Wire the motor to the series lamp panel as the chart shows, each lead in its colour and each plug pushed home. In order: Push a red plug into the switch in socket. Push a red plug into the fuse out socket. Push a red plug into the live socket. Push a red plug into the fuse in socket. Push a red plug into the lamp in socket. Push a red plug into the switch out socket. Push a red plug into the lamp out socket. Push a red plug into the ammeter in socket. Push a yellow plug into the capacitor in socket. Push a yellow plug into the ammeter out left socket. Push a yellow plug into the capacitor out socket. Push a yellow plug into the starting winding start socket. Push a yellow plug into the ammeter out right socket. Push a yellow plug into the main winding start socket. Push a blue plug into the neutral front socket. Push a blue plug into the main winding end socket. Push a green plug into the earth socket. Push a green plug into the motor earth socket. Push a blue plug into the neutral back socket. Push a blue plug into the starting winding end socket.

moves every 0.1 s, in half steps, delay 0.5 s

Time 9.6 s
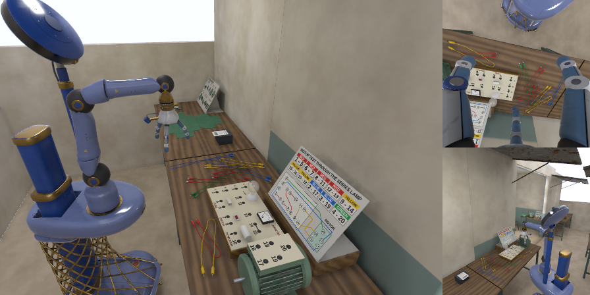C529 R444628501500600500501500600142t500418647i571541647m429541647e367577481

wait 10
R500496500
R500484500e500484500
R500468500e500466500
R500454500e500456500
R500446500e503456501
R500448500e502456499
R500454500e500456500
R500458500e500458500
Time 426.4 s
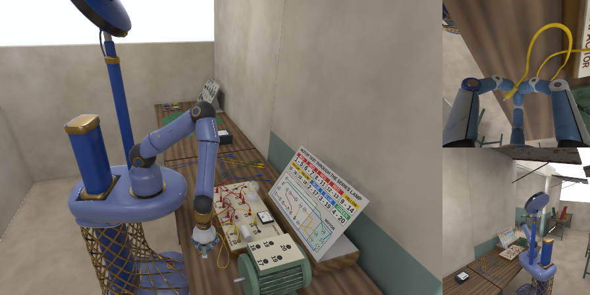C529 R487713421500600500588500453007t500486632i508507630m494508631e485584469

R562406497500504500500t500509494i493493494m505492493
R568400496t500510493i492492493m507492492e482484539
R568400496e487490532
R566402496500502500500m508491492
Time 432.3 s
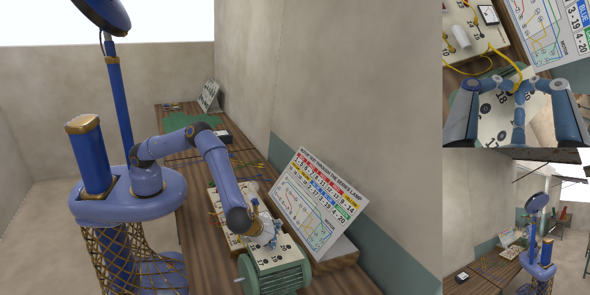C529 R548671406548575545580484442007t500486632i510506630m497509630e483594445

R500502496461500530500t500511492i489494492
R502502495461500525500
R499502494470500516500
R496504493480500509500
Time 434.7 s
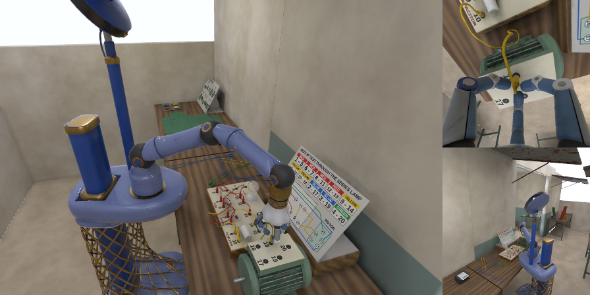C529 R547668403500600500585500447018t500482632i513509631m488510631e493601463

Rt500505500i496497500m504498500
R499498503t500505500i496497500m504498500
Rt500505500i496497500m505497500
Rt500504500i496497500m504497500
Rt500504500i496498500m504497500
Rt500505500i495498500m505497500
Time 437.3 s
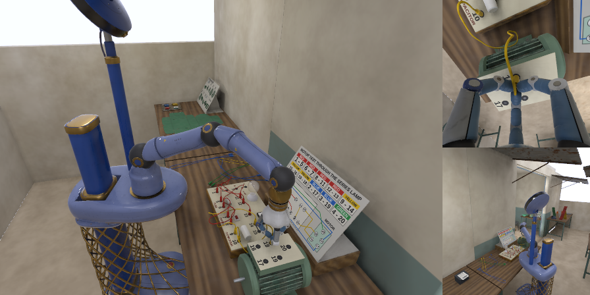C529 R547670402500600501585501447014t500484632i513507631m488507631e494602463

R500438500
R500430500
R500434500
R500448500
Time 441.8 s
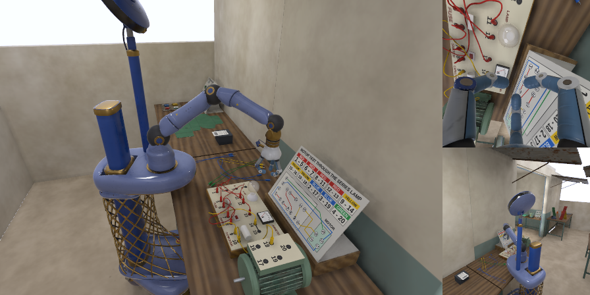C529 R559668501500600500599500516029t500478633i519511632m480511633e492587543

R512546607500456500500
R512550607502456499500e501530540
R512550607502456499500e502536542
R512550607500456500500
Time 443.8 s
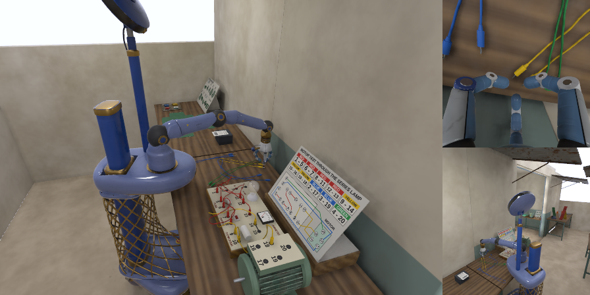C529 R569715598499600499501501600029t500478633i519511632m480511633e496631571

R488522502502504499500
R480532504500506500500
R475540504499506498500
R480540504499506498500
R490532503
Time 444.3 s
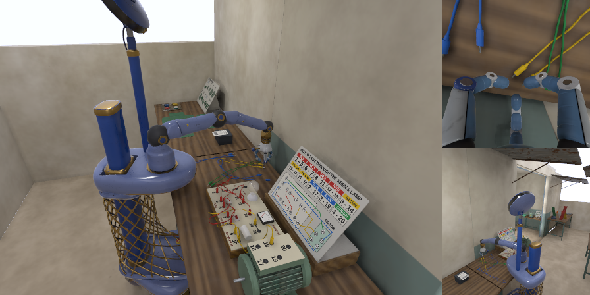C529 R569716598500600500502500600029t500478633i519511632m480511633e495630572

R498520505
R501508511
R502502512m501500500
R503502510
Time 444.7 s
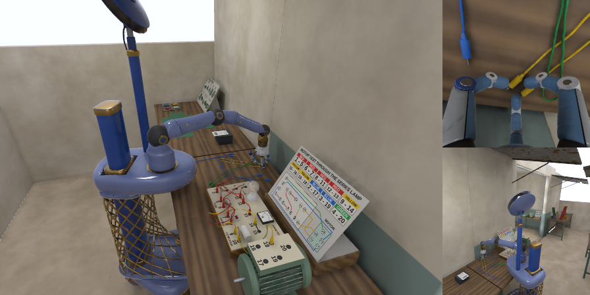C529 R564724599501600500506500600029t500478633i519511632m480511633e493630575

R502504504
R499506498
R497506495
R497508495
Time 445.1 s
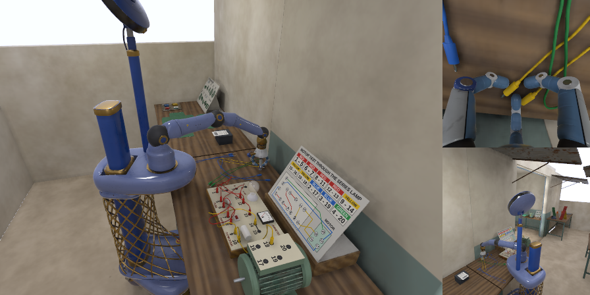C529 R564727601501600500506500600029t500478633i519511632m480511633e493632575

hold
Ri500499501
Rt500498501m499500501
hold
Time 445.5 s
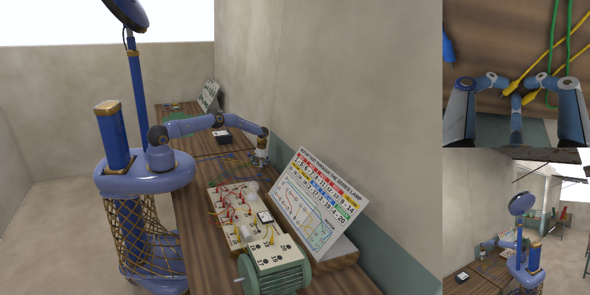C529 R565727601501600500506500600028t500479632i519511632m481511632e494634575

hold
R498504496t500501501i499498501m502499501
Rt500508501i494496501m507496501
Rt500503500i498498500m503498500
R499504498t500507496i490495494m509494494
Rt500513491i482490486m517490486
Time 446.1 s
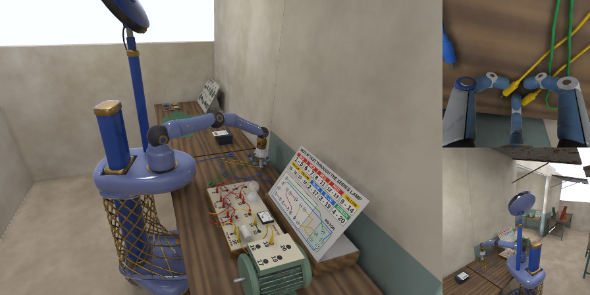C529 R564727601501600500506500600027t500479632i518511632m481511632e493633575

Rt500517488i478487481m521487481
Ri484489486m517489485
Rt500514491i486489488m513489487
R500496500t500510495i491491493m509492492
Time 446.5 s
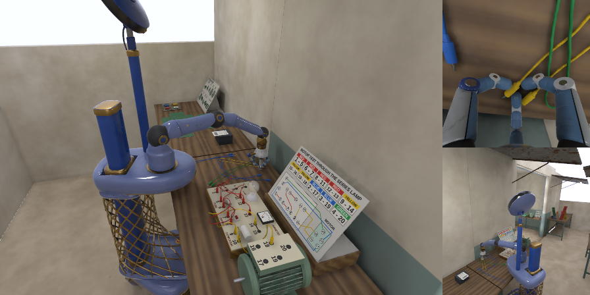C529 R564727601501600500506500600018t500483632i515509632m486509632e493633575

R500494500
R500488500i491491492
R500480500
R500458500
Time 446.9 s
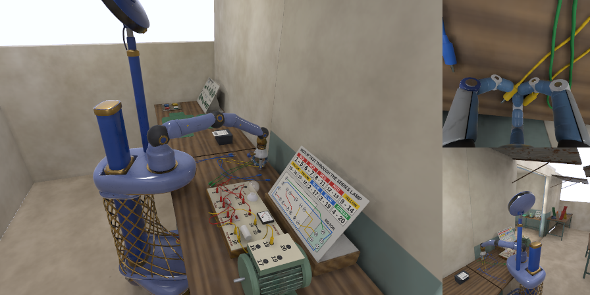C529 R564727601501600500506500600007t500486629i507507628m493507628e493633575

R500438500i492492492m508492492
R500438500
R499454498
R502476499e496492505
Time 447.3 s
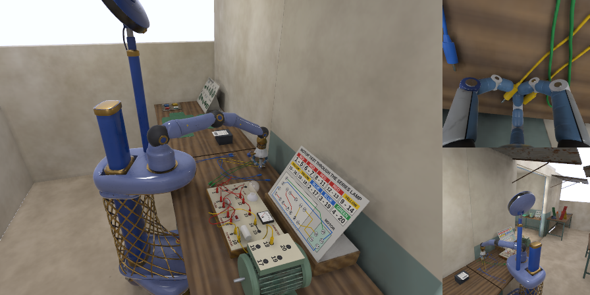C529 R564726601501600500506500600007t500486630i507507629m494507629e493632575

hold
R498500501
hold
hold
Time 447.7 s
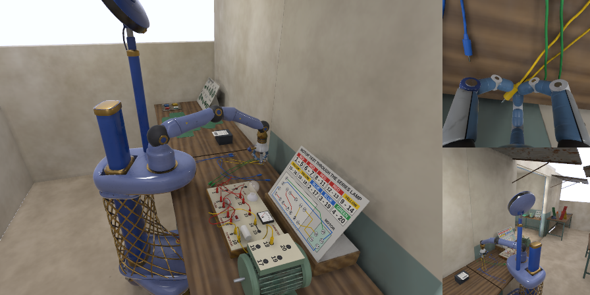C529 R564714601501600500506500600007t500486630i507507629m493507629e492623576

R500492500
R499484498
R498472496
R497462495
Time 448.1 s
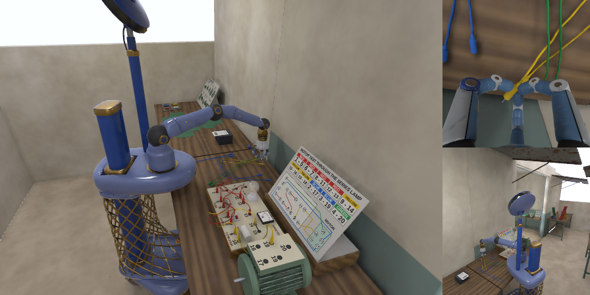C529 R564712601501600500506500600007t500486630i507507629m493507629e491623576

R499448494501500502500
R498436492
R497424490
R494412489498498501500
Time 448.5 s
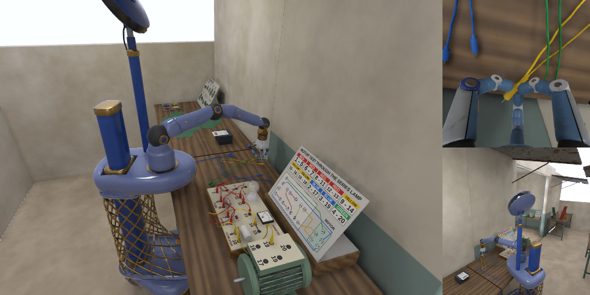C529 R564710600501600500506500600007t500486630i507507629m493507629e491620576

R493398488i491491492
R492388489500498500500t500512492i489490490m510490490e479444491
R492382489t500514491i488489488m512489488e476446488
R489380488502498499500t500514490i487489487m513489486e479446486
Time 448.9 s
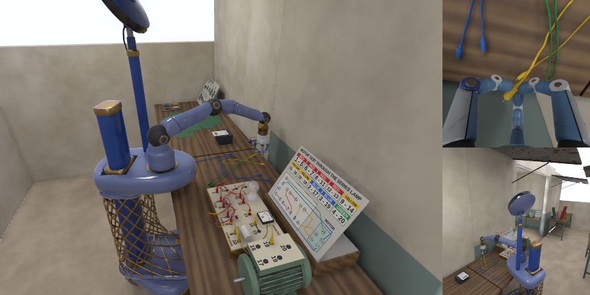C529 R564698599500600501506499600007t500486630i507507629m493507629e489611575

R487380489501498497500m512489487e475446484
R484380491502498495500t500514491e475446484
R482380492502500495500e472450481
R482380492503500494500e471452479
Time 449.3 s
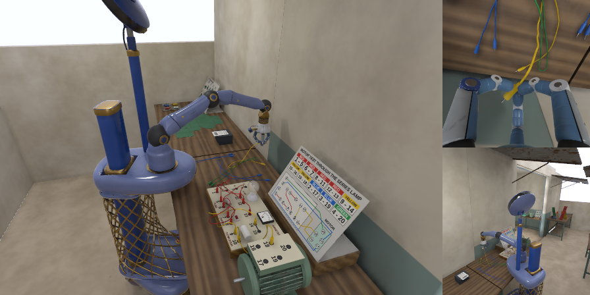C529 R563679597501600501505499600007t500486630i507507629m493507629e486602573

R482380492506498490500e466450479
R478380493507498487500
R477382492506498486500
R477382492508498485500
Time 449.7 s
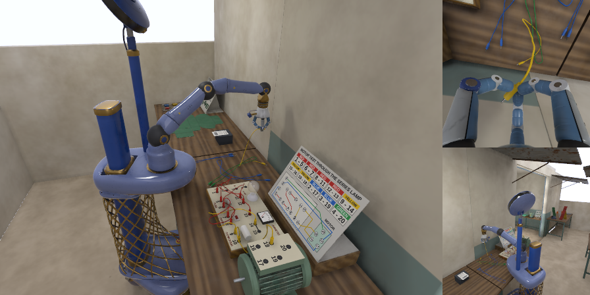C529 R560654595504600502504498600006t500486630i507507629m494507629e480590570

R478380493510498481500t500512493i489490490m510490490
R477384494509500479500t500512492i489489489m511490489
R472384494511500478500t500509495i493492493m507492493
R468388495511498478500m506492493
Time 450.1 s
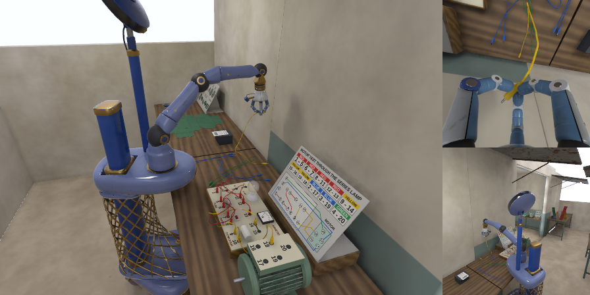C529 R555625593513599507502493600006t500486630i507508629m494507629e470576564

R463388495513498477500e447466474
R460390497514498479500e447470474
R453394500514498479500
R447396499512498480500
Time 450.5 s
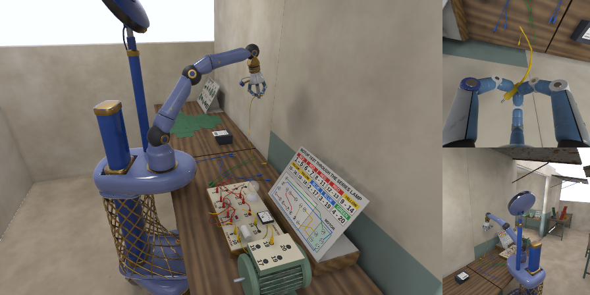C529 R551599592527595514500486599006t500486630i507507629m494507629e460566558

R441398500513498482500
R440404502516498483500
R443416503515496485500
R445426502513496486500
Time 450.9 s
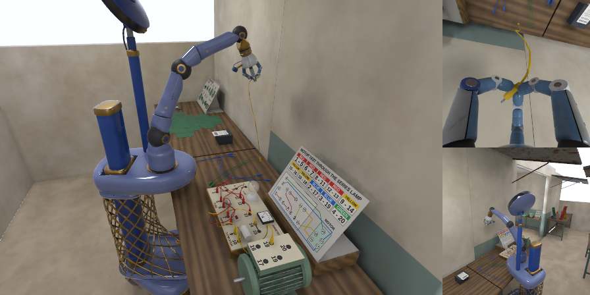C529 R544578591540589522496477597007t500486631i507507629m493507629e452561553

R450436504511498487500
R456444503510498490500
R465456503510498493500
R474466502508498494500
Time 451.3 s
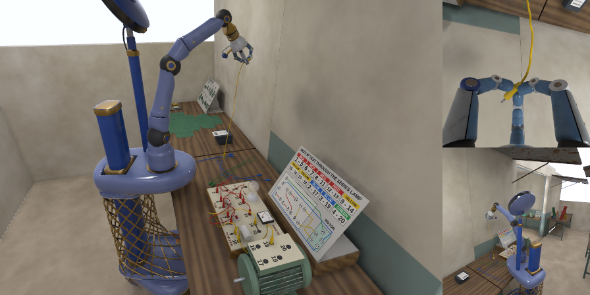C529 R531554591553578533490467594007t500486631i507507629m493507629e439554543

R480476501504498495500
R488484502503500496500
R496492500502500499500
R500498500
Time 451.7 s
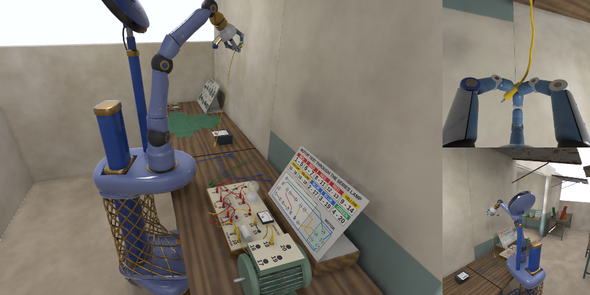C529 R521540592559570540485461591007t500486631i507507629m493507629e434552536

hold
hold
hold
hold
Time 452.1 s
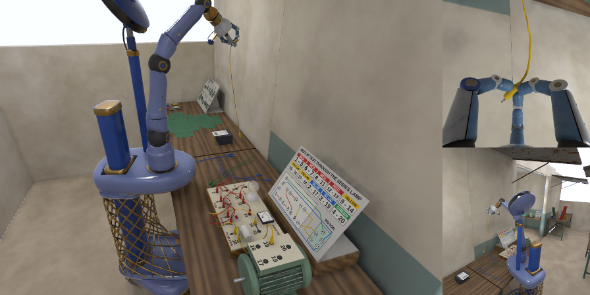C529 R517535593561567543483458589007t500486631i507507629m493507629e433552534

hold
hold
hold
hold
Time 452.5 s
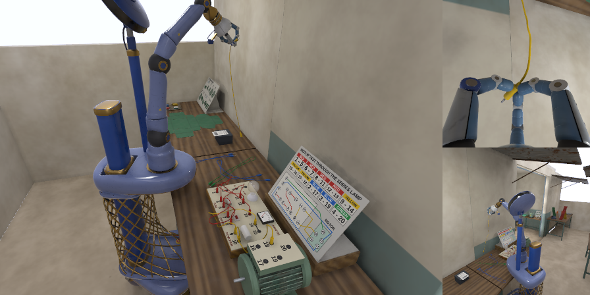C529 R517535593560567543483458589007t500486631i507507629m493507629e433552535

hold
hold
hold
hold
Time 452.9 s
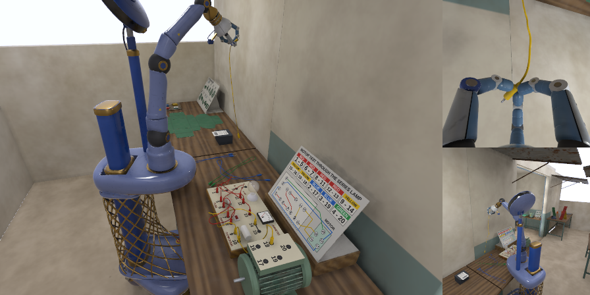C529 R517535593560567543483458589007t500486631i507507629m493507629e433552535

hold
hold
hold
hold
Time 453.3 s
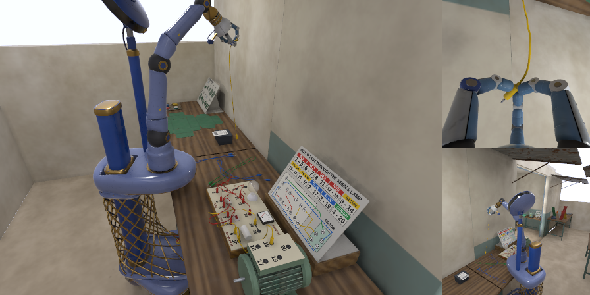C529 R517535593560567543483458589007t500486631i507507629m493507629e433552535

hold
hold
hold
hold
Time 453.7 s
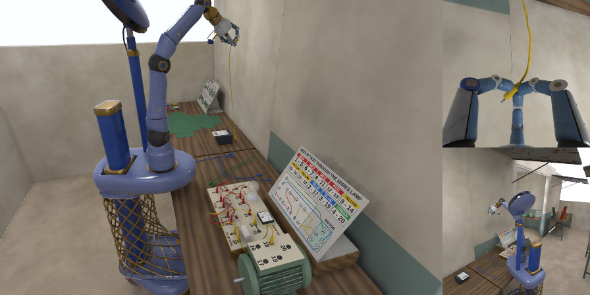C529 R517535593560567543483458589007t500486631i507507629m493507629e433552535

R496500505
R493502513503498501500t500509494i494491494
R490506524504498503500
R486508533505496504500
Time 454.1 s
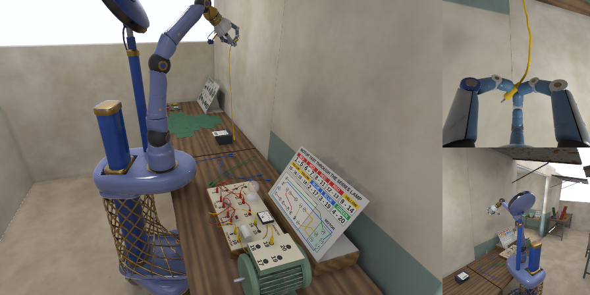C529 R517535593560567543483458589007t500486631i507507629m493507629e433552535

R480508547505494504500
R476510556507494505500
R469514564506492508500
R460518569507492510500
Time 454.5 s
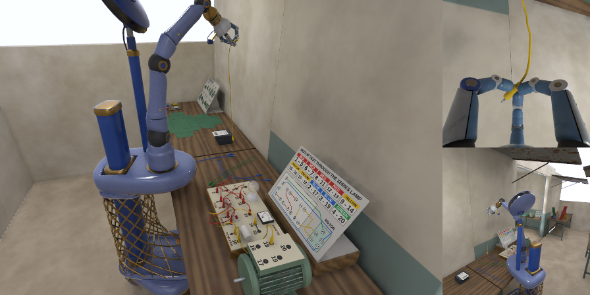C529 R516536595560567544483457589007t500486631i507507629m493507629e432552535

R448518573507492512500
R436520575506490515500
R425522576504488516500i494492493
R416524572503488519500t500511492i492491491m507491491
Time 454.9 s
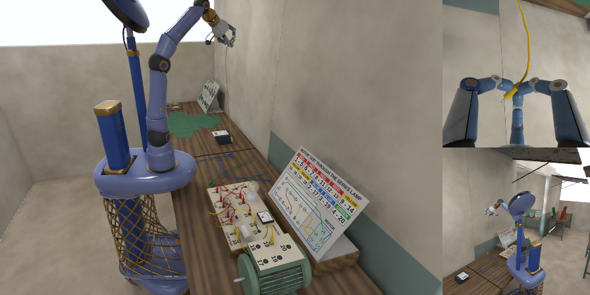C529 R512538603556567548482453587007t500486631i507507629m493507629e432552536

R409524562501490520500t500511493i493491492m507492492
R400524555499490519500t500512492i491490491m508490491
R399522545497488520500t500513491i489489489m510489489
R400522533495490521500t500514490i488488487m511489487
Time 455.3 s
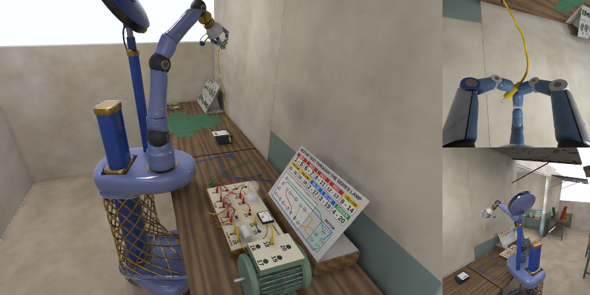C529 R499543621545570555481448583007t500486631i507507629m493507629e431553541

R406518523492492520500
R411516516491492516500m511489488
R422514512494492514500e483502511
R434512508495494512500e484502508
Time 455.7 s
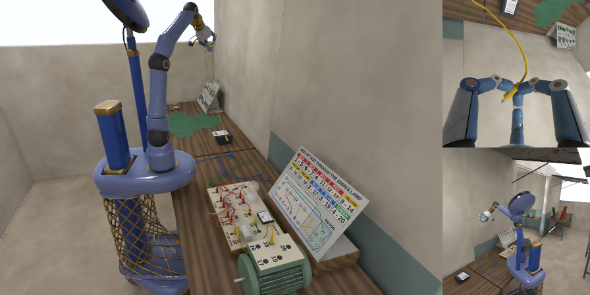C529 R478548635532575558482445582006t500486630i507507629m493507629e429553544

R445510507494494510500t500512492i490489490m509490490
R460508506496496509500t500509494i494492493m506492493
R472506503
R481502499497498504500
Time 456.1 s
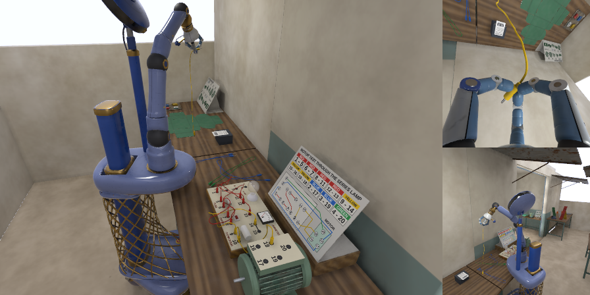C529 R458552639519582555484447584006t500486630i507507629m493507629e426554547

R490500498
hold
R500500500
hold
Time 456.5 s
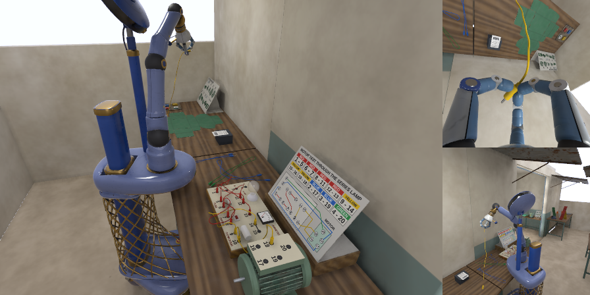C529 R447554641511584553485449585006t500486630i507507629m493507629e425554547

hold
hold
hold
hold
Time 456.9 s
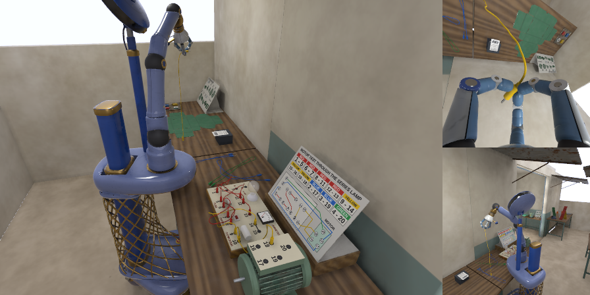C529 R445554641510585552485450585006t500486630i507507629m493507629e425554548

hold
hold
B501496500
B503488500
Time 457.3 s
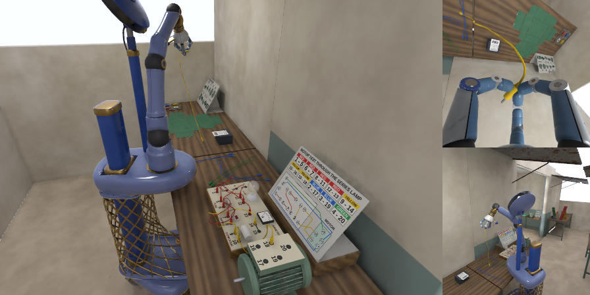C529 R445554641510585552485450585006t500486630i507507629m493507629e425554548

B504479500
B505471500
B507464500
B509457500
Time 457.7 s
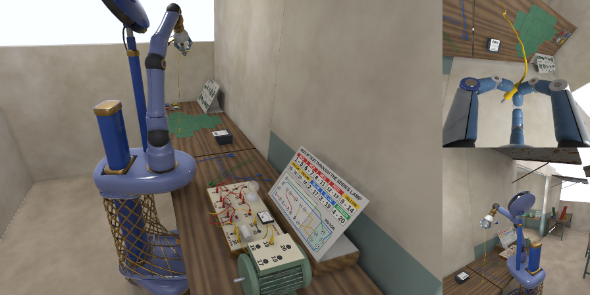C529 R445554641510585552485450585006t500486630i507507629m493507629e425554548

B510450500
B511445500
B512440500
B513437500
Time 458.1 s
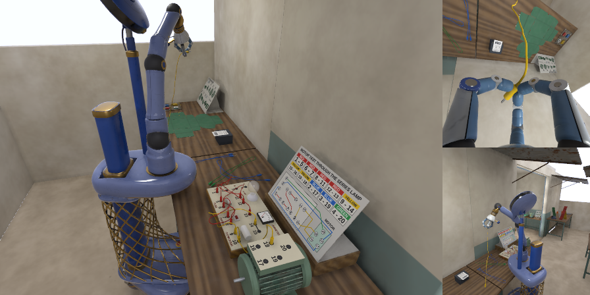C529 R447555631510585552485450585006t500486630i507507629m493507629e427554536

B514433499
B514431499
B514431500
B514432500
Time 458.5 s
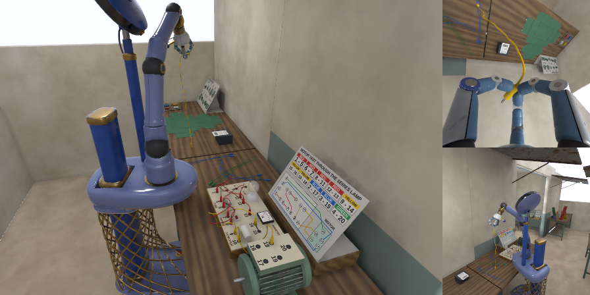C529 R451554608510585552485450585006t500486630i507507629m493507629e431554513

B513433500
B512436500
B512440500
B512443500
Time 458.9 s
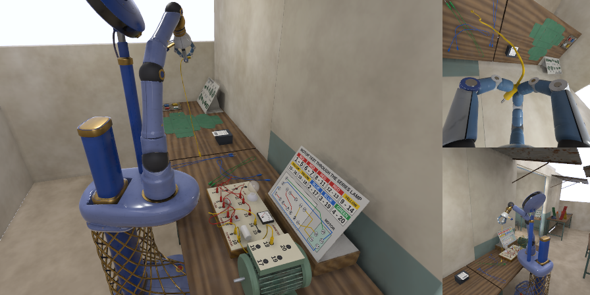C529 R457554579510585552485450585006t500486630i507507629m493507629e436554483

B511449500
B509455500
B507462500
B506470500
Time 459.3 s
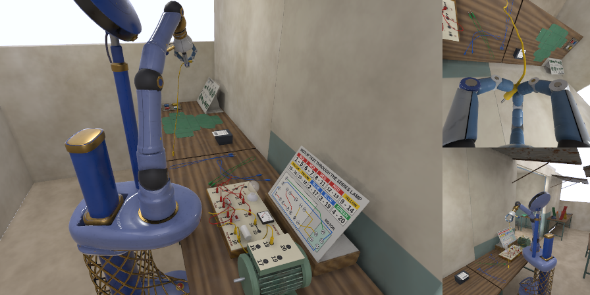C529 R461554554510585552485449585006t500486630i507507629m493507629e440554462

B505478500
B503486500
hold
hold
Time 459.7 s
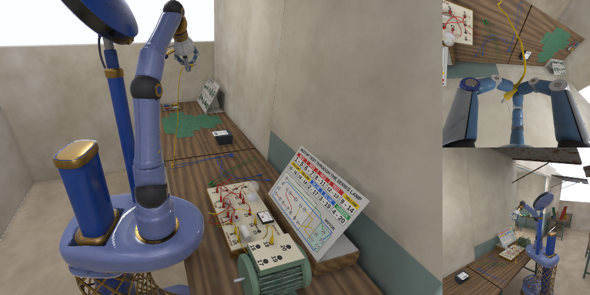C529 R465554530510585552485450585006t500486630i507507629m493507629e445554436

hold
hold
hold
hold
